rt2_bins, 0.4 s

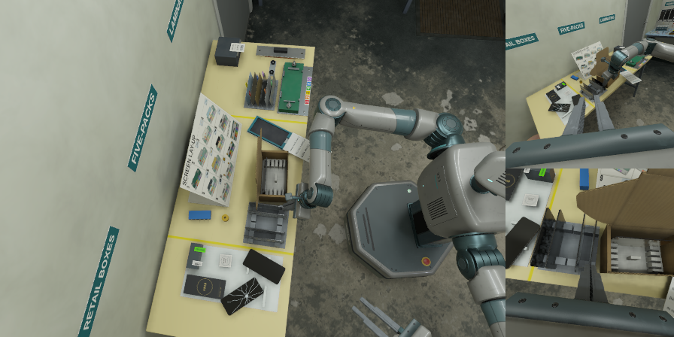R 675 -24 79, 40 -9 -91, -21 -98 0, 2. L 511 338 368, 56 -66 -50, -76 -65 0, 22. Base. Camera 734 263 1360, 5 -34 -94, -100 6 -7

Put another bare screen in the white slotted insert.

0 100 134 135 128 128 128 254 128 128 128 128 128 128 211 128 128 128
